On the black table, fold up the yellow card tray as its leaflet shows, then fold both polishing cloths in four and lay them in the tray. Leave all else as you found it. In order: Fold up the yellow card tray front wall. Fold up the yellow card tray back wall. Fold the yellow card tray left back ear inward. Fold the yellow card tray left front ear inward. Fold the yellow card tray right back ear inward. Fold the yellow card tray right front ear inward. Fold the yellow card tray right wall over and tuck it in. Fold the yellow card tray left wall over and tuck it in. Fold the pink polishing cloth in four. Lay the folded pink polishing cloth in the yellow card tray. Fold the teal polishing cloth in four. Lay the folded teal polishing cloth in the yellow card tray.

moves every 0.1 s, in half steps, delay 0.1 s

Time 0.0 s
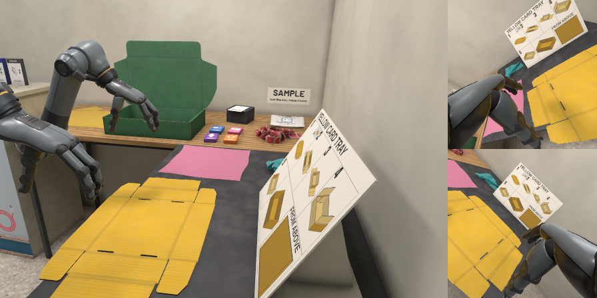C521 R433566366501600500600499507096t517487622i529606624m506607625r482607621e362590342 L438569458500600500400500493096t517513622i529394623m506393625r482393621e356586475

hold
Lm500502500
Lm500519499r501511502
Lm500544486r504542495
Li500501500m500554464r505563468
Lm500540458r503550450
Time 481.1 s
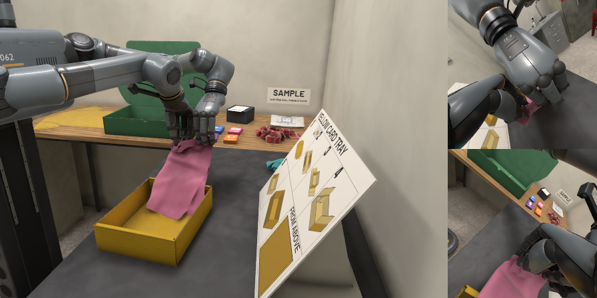C521 R468578468502599489518510598000t516539623i524554625m506554625r487548621e403531386 L489577464498599490518511598000t516463625i524447626m506448626r487453621e438535558

B500500559
R501500498 B500500548
B500500533
R500500496 L500500496 B500500515
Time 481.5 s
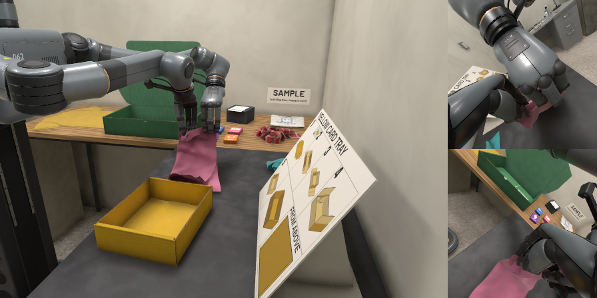C521 R469578488503599489503511599000t516540623i524554625m506554625r487548621e416530397 L490577487500599489503511599000t516463625i524447626m506448626r487453621e426535572

R498500493 L501500492
hold
hold
L499498502
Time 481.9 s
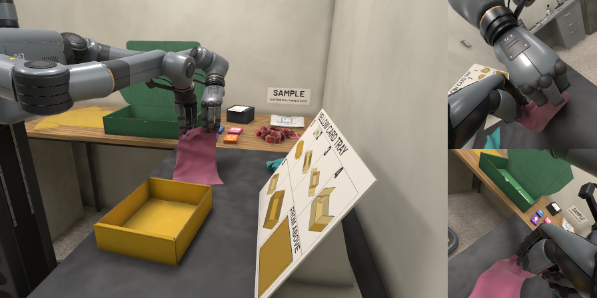C521 R469578487504599489503511599000t516540623i524554625m506554625r487548621e416531397 L490577487500599489503511599000t516463625i524447626m506448626r487453621e426535572

hold
hold
hold
hold
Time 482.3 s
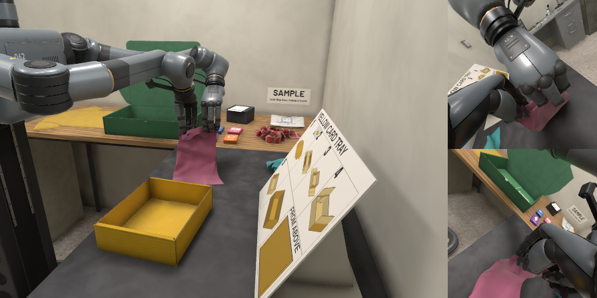C521 R469578487504599489503511599000t516540623i524554625m506554625r487548621e416531397 L490577487500599489503511599000t516463625i524447626m506448626r487453621e426535572

hold
R502508505 L502506507
R505514510 L504514512
R505520515500502500500 L505520515497502501500
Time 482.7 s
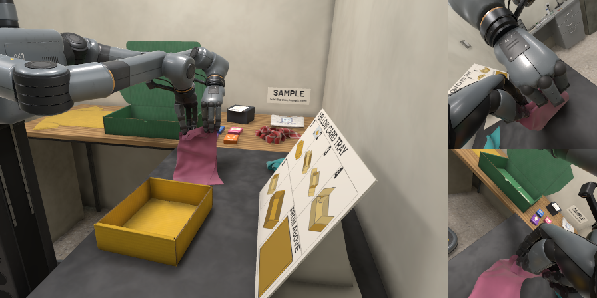C521 R469579488504599489503511599000t516540623i524554625m506554625r487548621e416531397 L490578488500599489503511599000t516463625i524447626m506448626r487453621e426535572

R504522517 L506522517
R506524519 L507522522498500499500
R507526522 L508522524498500499500
R506526524 L507524526
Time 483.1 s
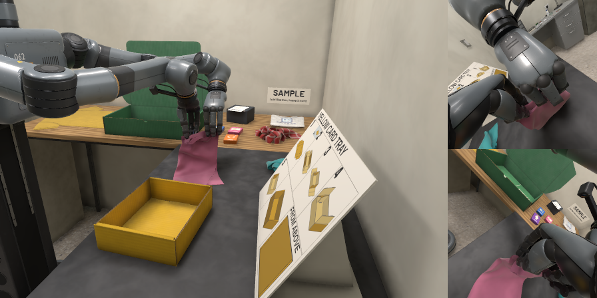C521 R471584492503599489504511599000t516539623i524554625m506554625r487548621e418534402 L492583493499599488504512599000t516463625i524447626m506448626r487453621e424538574

R507528526500502500500 L509526527498502499500
R508528529 L510526530
R508526529 L510526530497500501500
R508526531 L510526531
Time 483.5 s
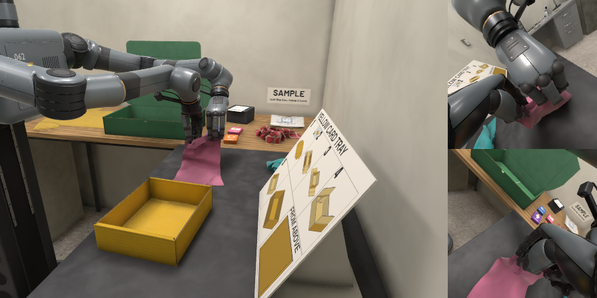C521 R473590498503599489505511599000t516539623i524554625m506554625r487548621e419536409 L494589499499599486505514599000t516463625i524447626m506448626r487453621e423540574

R509526533503500499500 L511524534
R508526535504500500500 L510524536
R508524535504500500500 L510524536
R510520536 L509520538
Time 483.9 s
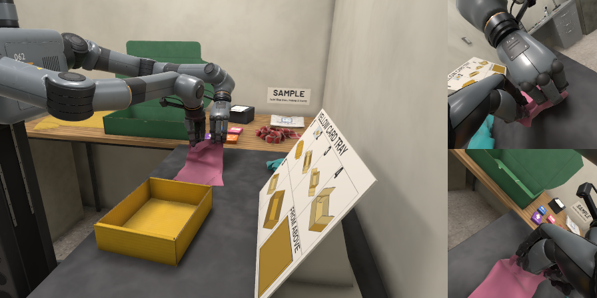C521 R475596506503600491504508600000t516539623i524554625m506554625r487548621e420539417 L496594506499599486504514599000t516463625i524447626m506448626r487453621e422542575

R510514536503500499500 L509516538
R507508537 L509512538e499496504
R507504537 L510508536e499492504
R508502535 L508504535
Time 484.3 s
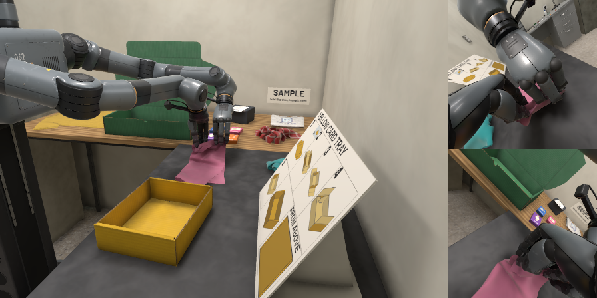C521 R477598514503600492504507600000t516539623i524554625m506554625r487548621e420539426 L498597514499599486504514599000t516463625i524447626m506448626r487453621e421542576

R508502535 L506504534
R507500533 L507502533
R506500530 L506500530
R505500526 L505500526
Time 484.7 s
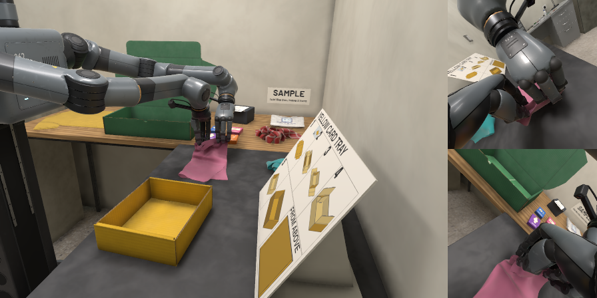C521 R479599521503600493504507600000t516539623i524554625m506554625r487548621e420539435 L499598521499599486504514599000t516463625i524447626m506448626r487453621e421542576

R504500523 L505500521
R501498513 L504500512
L500500504
hold
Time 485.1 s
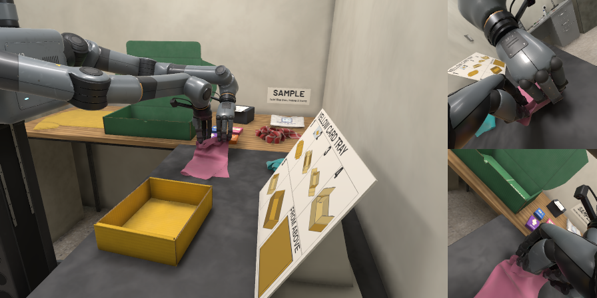C521 R479598524503600493504507600000t516539623i524554625m506554625r487548621e419538439 L500598524499599486504514599000t516463625i524447626m506448626r487453621e421542576

hold
hold
hold
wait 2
R499502497
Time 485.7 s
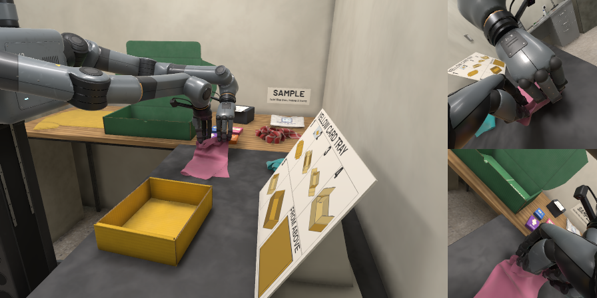C521 R479598524503600493504507600000t516539623i524554625m506554625r487548621e419538439 L500598524499599486504514599000t516463625i524447626m506448626r487453621e421542576

hold
R500500500
hold
hold
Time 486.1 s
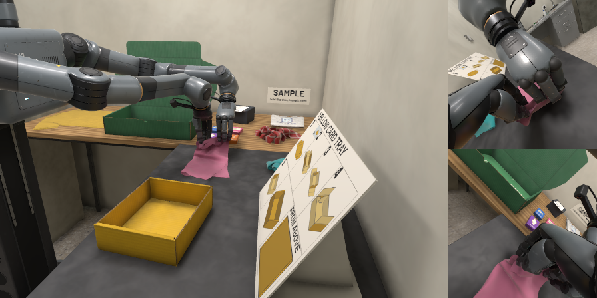C521 R479599524503600493504507600000t516539623i524554625m506554625r487548621e419538439 L500598524499599486504514599000t516463625i524447626m506448626r487453621e421542576

R498494495 L498492493503500499500
R496486488500502500500 L497486486503502499500
R494482481e508490467 L495482479504502500500
R493482478498504499500 L494480476504504500500
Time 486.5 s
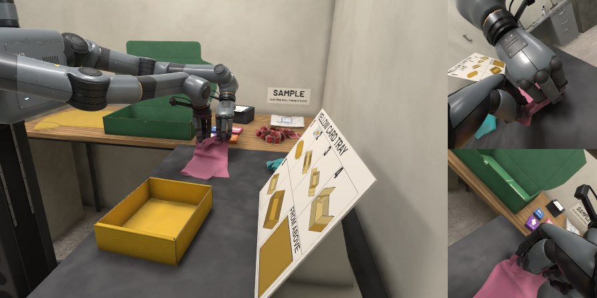C521 R479596521503600493505507600000t516539623i524554625m506554625r487548621e420537435 L500596522499599488505512599000t516463625i524447626m506448626r487453621e421541576

R493482478 L493480472504504500500
R494484476499504502500 L493482472504504500500
R491488473499504502500 L493486467504502500500
R490492470497504501500 L490492464504502500500
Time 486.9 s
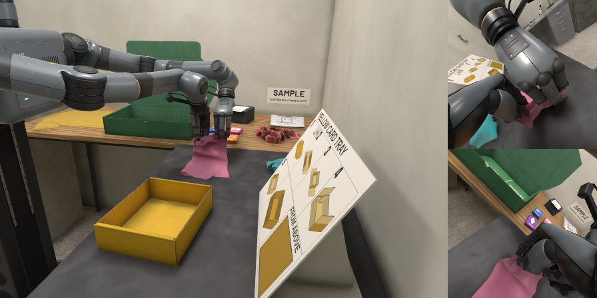C521 R477593516503600491508508599000t516539623i524554625m506554625r487548621e421536427 L498592516499600491508509599000t516463625i524447626m506448626r487453621e422539576

R490494469 L489494462504504500500
R491496467497502501500 L490494460504504500500
R489496466497504501500 L490494460504504500500e511494489
R487498465 L490498460504504500500e511492489
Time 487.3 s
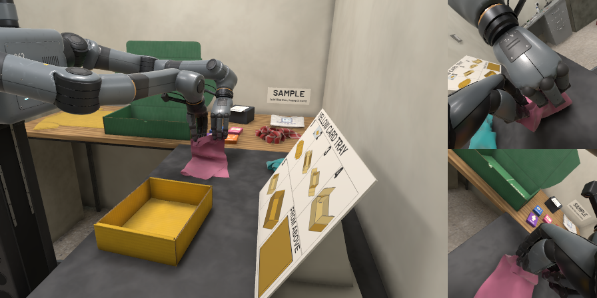C521 R475592509503599490511510599000t516539623i524554625m506554625r487548621e421536419 L496591507499600495511505599000t516463625i524447626m506448626r487453621e424539574

R489502468500502500500 L490500464504502500500
R490504470500502500500 L489502466504502500500
R491508473 L490506470504502500500
R492510476499502502500 L491510473
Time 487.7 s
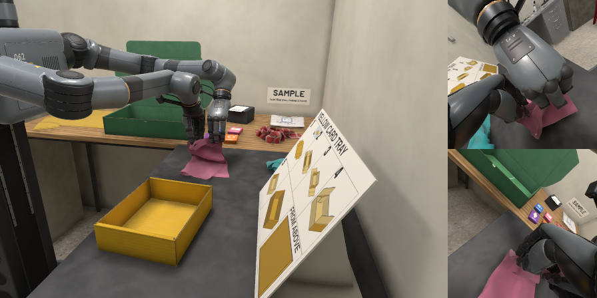C521 R473593503503599490512510599000t516539623i524554625m506554625r487548621e419537412 L494592500499600498512502599000t516463625i524447626m506448626r487453621e425539571

R493512478 L492512476503502499500
R494510483500502500500 L494512481
R495508490
hold
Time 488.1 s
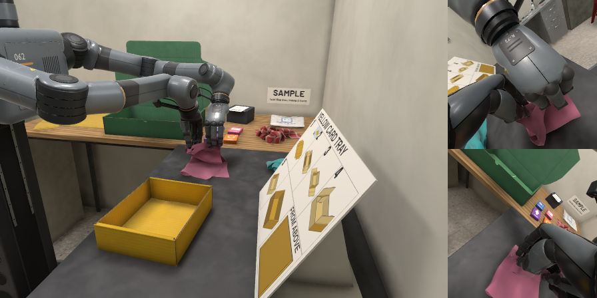C521 R472595499502599489513510599000t516539623i524554625m506554625r487548621e418539408 L493594496500600500513500599000t516463625i524447626m506448626r487453621e426540569

L500500500
hold
R500498500
hold
R501498498 L501498498
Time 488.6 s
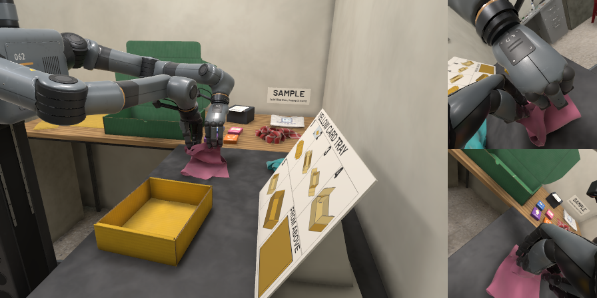C521 R472595499502599489513510599000t516539623i524554625m506554625r487548621e418539408 L493594496500600500513500599000t516463625i524447626m506448626r487453621e426540569

hold
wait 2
R497502497503502499500e499496491 L495504490504504500500
R496506494503504499500 L492508482507508498500
R495508490505506498500 L490512475509510499500
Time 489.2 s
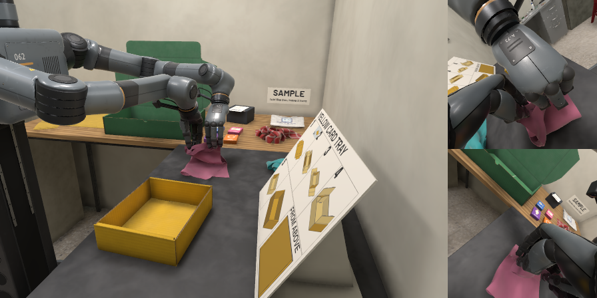C521 R471595499503599490514509599000t516540623i524554625m506554625r487548621e418538406 L492595495500600501515499599000t516463625i524447626m506448626r487453621e427540568

R494512487506508496500 L489514472509512499500
R494514487508508495500 L489518472510512497500
R493516489509506493500 L487522472510514497500
R493518489510506491500 L488524474511514498500
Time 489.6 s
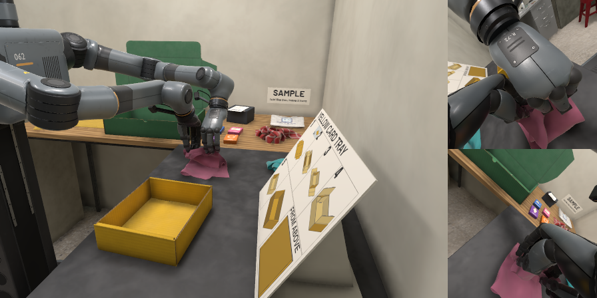C521 R471598496506600495520504598000t516540623i524554625m506554625r487548621e415541401 L490598489502600508523492597000t516463625i524447626m506448626r487453621e430541562

R496520488510506491500 L488526476511514498500
R496520488511504489500 L491528479510514495500
R495518490511504489500 L490532481508512495500
R493520489511504489500 L491532484508512496500
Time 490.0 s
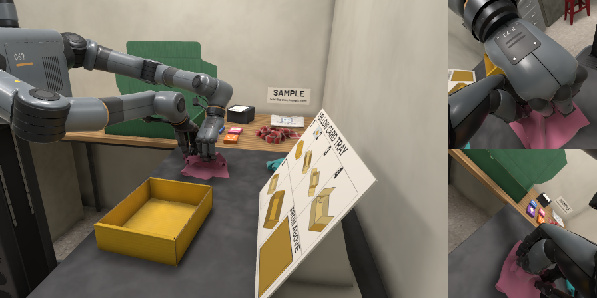C521 R470602494513599502523495597000t516540623i524554625m506554625r487548621e411546395 L488604485506599516533484593000t516463625i524447626m506448626r487453621e431542557

R495520492511504489500 L494530487507510498500
R496518492509502488500 L495528490505508498500
R496514492507502492500 L496524494505508498500
R497508497504500495500 L497514497
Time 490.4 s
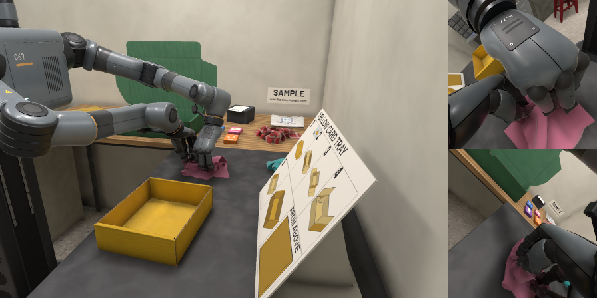C521 R469605493521597509525486596000t516540623i524554625m506554625r487548621e406551391 L487610482508598520539479589000t517463625i524447626m506448626r487453621e432544553

hold
hold
hold
hold
L500502500
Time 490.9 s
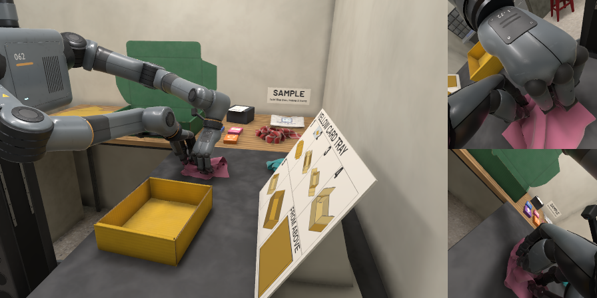C521 R469606493522597510525484596000t516540623i524554625m506554625r487548621e405552390 L486612482509597520541478589000t517463625i524447626m506448626r487453621e432544552

L500506500
L500506500
L500504500
hold
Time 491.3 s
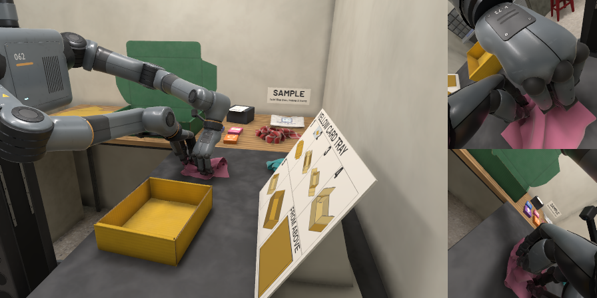C521 R469606493522597510525484596000t516540623i524554625m506554625r487548621e405552390 L486612482509597520541478589000t517463625i524447626m506448626r487453621e432545552

L498502499
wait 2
R503500499500498500500 L504502501500498500500
R504500500 L507502503500494500500
R507500498499496502500 L511502504500492500500
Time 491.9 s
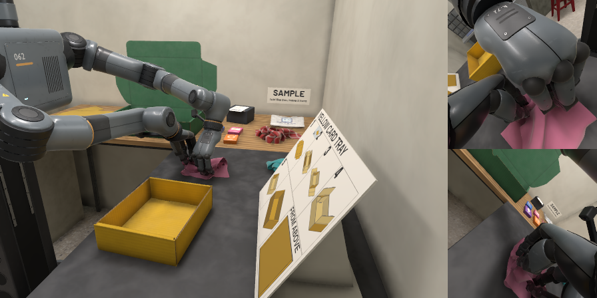C521 R470606492522597510524485596000t516540623i524554625m506554625r487548621e406551391 L487613482509597521539478589000t517463625i524447626m506448626r487453621e432545552

R509500499501494503500 L513502505500490500500
R511500500501492503500 L513502505500490500500
R511502500499492504500 L512502507500490500500e504492501
R509500499499494504500 L514502508501490498500
